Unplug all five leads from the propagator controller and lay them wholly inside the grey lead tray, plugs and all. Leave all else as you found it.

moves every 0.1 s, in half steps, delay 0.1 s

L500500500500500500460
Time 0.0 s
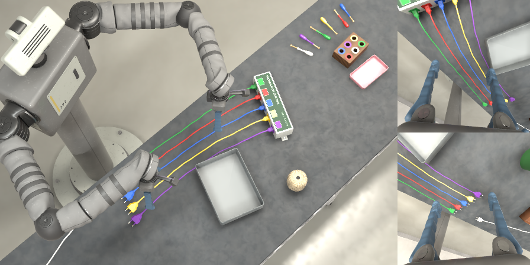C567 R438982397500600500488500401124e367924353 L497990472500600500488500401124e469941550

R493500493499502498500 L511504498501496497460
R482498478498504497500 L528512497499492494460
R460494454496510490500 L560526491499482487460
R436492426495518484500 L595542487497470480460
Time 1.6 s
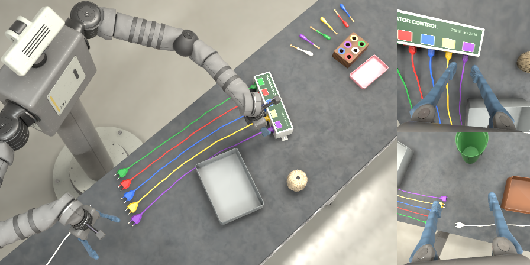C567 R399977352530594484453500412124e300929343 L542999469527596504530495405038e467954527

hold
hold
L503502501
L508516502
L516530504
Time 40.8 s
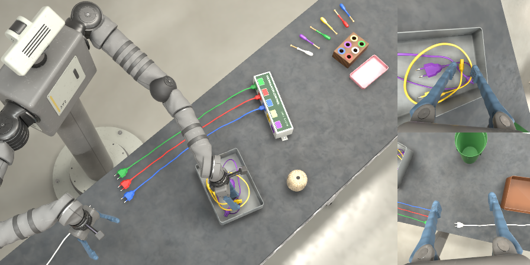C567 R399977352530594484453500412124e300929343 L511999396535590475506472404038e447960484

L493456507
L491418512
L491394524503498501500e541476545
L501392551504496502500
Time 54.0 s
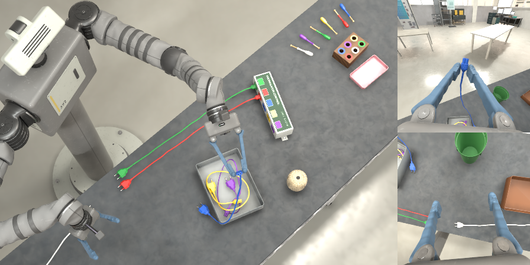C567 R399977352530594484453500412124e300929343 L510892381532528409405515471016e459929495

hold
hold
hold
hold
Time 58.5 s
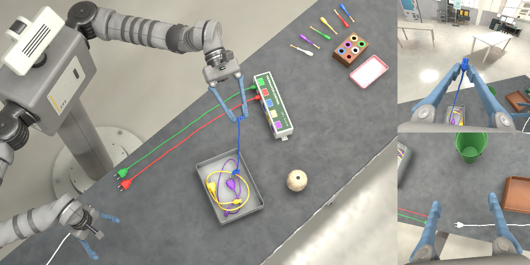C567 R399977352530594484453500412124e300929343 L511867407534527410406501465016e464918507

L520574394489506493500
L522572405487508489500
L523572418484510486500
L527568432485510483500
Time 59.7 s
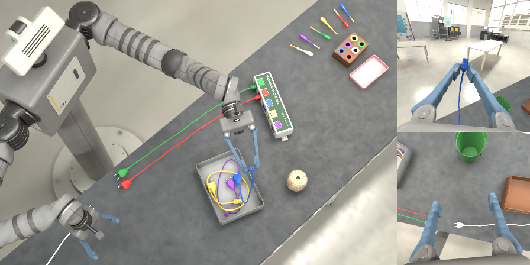C567 R399977352530594484453500412124e300929343 L519889382527510404404511474016e459935495

hold
hold
hold
hold
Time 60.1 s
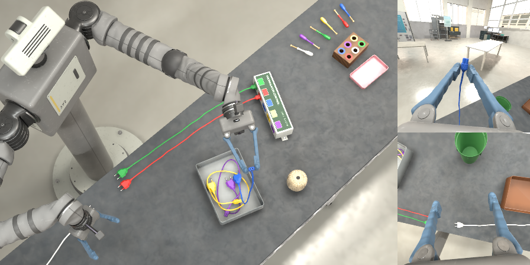C567 R399977352530594484453500412124e300929343 L519889382527510404404511475016e459935495

L492508502501502502500
L483520506502506503500
L465540512506510506500
L449558517510514508500
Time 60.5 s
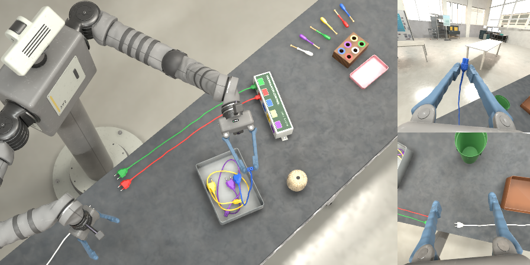C567 R399977352530594484453500412124e300929343 L517892383525511404403510477016e460937496

L431582526514520512500
L418602534518524515500
L412618547524528520500
L411626561526530524500e507570554
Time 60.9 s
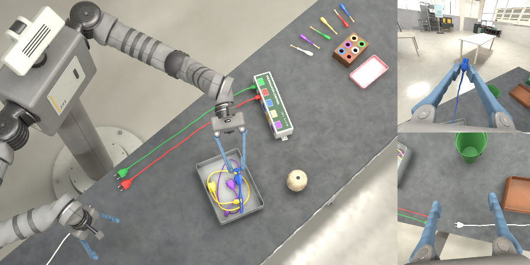C567 R399977352530594484453500412124e300929343 L505906388514520403401504487016e461948502

L419630578532532530500
L429630595536534532500
L442630613540532534500
L455628626542532535500
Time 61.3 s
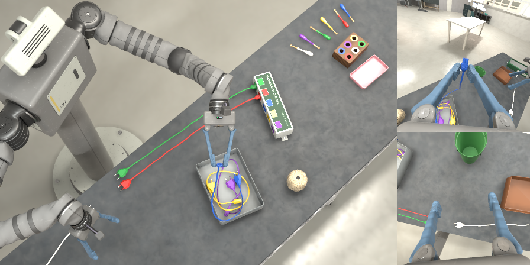C567 R399977352530594484453500412124e300929343 L493926401494537407401489502016e463957513

L468626632546528533500
L481622634549526526500
L495618634549522519500
L509614633549518512500
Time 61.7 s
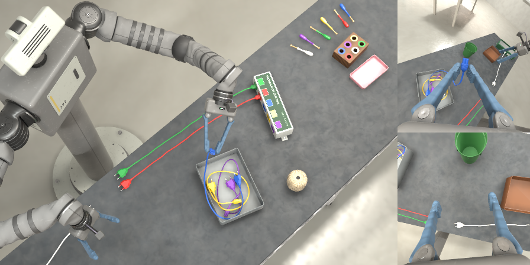C567 R399977352530594484453500412124e300929343 L489945421475556421404473511016e466958528

L524610628549514503500
L542604622549514496500
L564600613549514484500e511466526
L583594602548514475500
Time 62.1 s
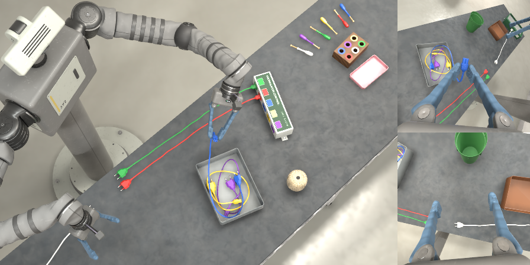C567 R399977352530594484453500412124e300929343 L494962440470574439405470511016e468954537

L604590586546514465500
L619584568547514457500
L626580541545512451500
L626576507541512449500
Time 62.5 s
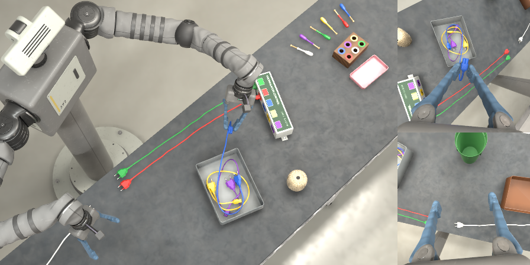C567 R399977352530594484453500412124e300929343 L511976452482590461402486513016e469949532

L620572467538510447500
L613570431533510447500
L600568395525506445500
L585570371514504442500
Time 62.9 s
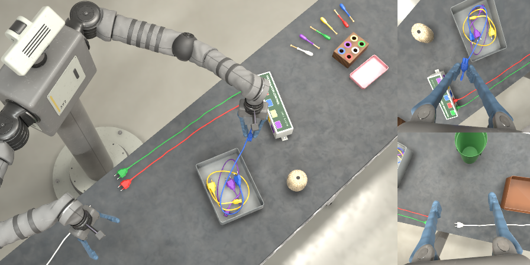C567 R399977352530594484453500412124e300929343 L529988445504598479402508518016e466944512

L562578356501502443500
L541586353488502446500
L514600353475500459500
L489608359466498471500
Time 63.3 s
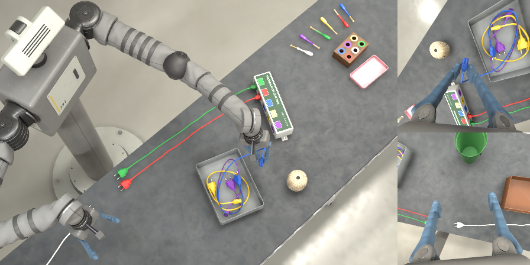C567 R399977352530594484453500412124e300929343 L537999423529593478407533518016e459946497

L462608369459494487500
L443602380458490500500
L425590396461488512500
L412574409465486524500
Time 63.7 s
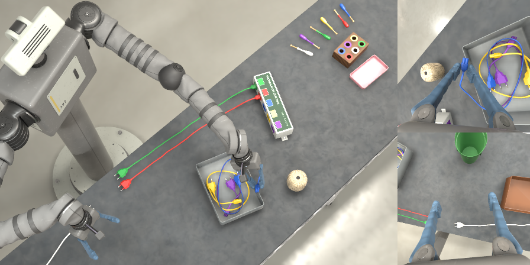C567 R399977352530594484453500412124e300929343 L530999404534586461408539506016e454958493

L402556424471486534500
L400540439479488539500
L406528454485492537500
L419522467492496533500
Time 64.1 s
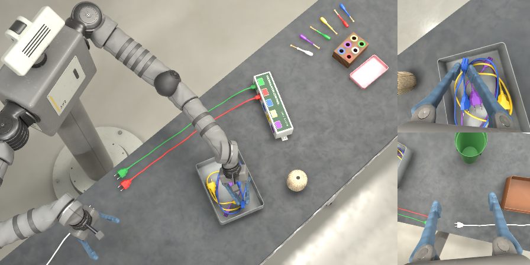C567 R399977352530594484453500412124e300929343 L515999394521585452403522495016e450964491

L440514475494498525500
L460510485496500516500
L476506491
L488502496499500505500
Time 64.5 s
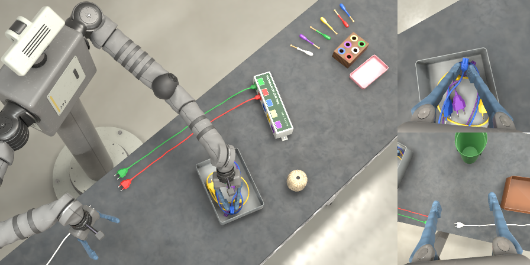C567 R399977352530594484453500412124e300929343 L507999390512586450401511494016e448965489

hold
hold
L500500500
hold
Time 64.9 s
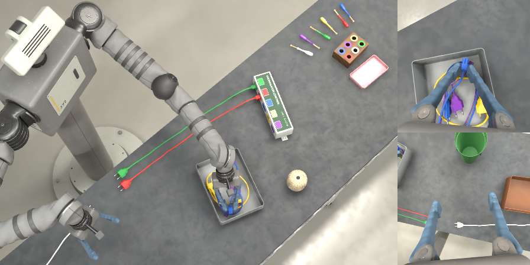C567 R399977352530594484453500412124e300929343 L506999390511586450401510494016e448965489

hold
hold
hold
hold
L500500500500500500522
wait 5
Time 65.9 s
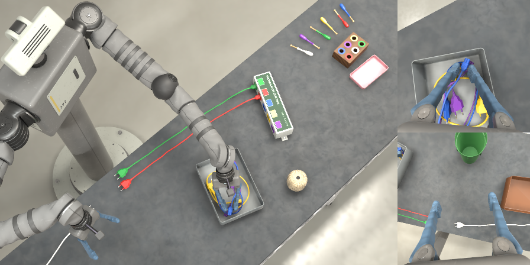C567 R399977352530594484453500412124e300929343 L507999390511586450401510494038e448965489

L499492503e509498511
L498474508
L498444515
L497410523500498500500
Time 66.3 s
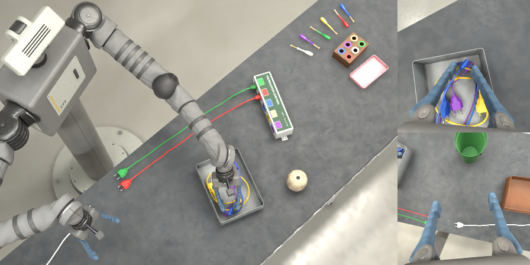C567 R399977352530594484453500412124e300929343 L506999391512586449401510494038e450965492

L500394538501490502500
L509398560503476505500
L517424590505460511500
L525456621505444516500
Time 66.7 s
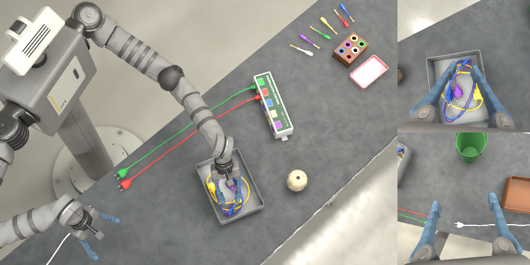C567 R399977352530594484453500412124e300929343 L507999397514586451401509487038e456965502

L529484644507434519500
L532500656508426521500
L533506662508424521500
L535508664508422521500e521506607
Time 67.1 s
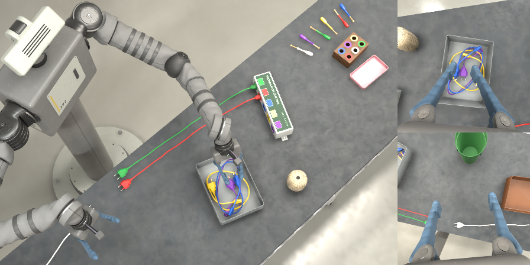C567 R399977352530594484453500412124e300929343 L511999418522589460411501454038e460969519

L533508665508422521500
L533508665508422521500
L533508665509422523500
L532508668509422523500
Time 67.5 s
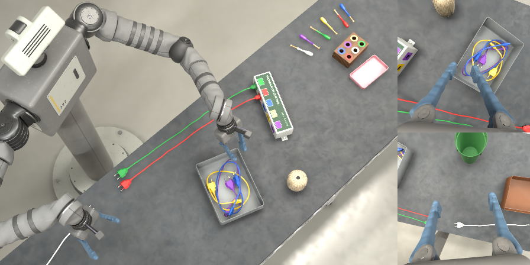C567 R399977352530594484453500412124e300929343 L516999444526593473438495422038e462969535

L532508668509422523500
L531508666510422520500
L531508666510420520500
L530506664510422520500
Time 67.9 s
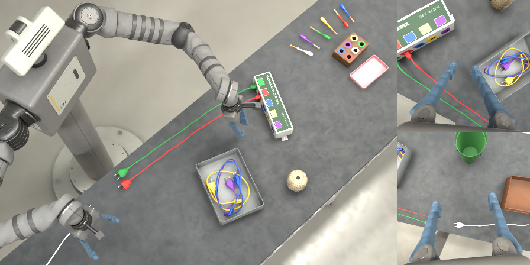C567 R399977352530594484453500412124e300929343 L521999470524596488476494403038e463966548

L531510659508424521500
L531520647507432519500
L533536623507444515500
L535554589506460510500
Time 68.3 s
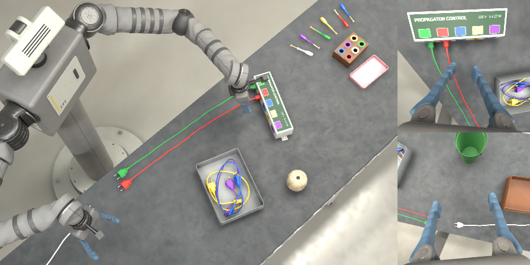C567 R399977352530594484453500412124e300929343 L525999494516599500517497401038e463962559

L534564556504476507500
L530562531
L522548517
hold
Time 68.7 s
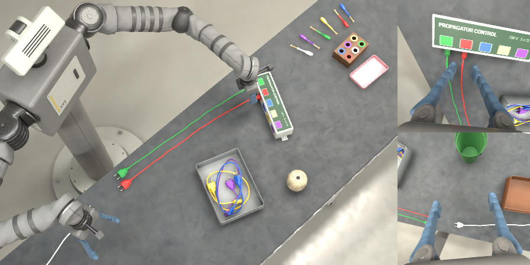C567 R399977352530594484453500412124e300929343 L530999504511599503530500405038e462964558

hold
hold
hold
L507512503
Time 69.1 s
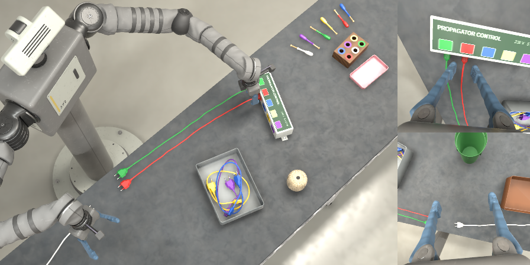C567 R399977352530594484453500412124e300929343 L531999504512599504530500405038e462965557

L512524504
L518532506
L518534506
L516528507
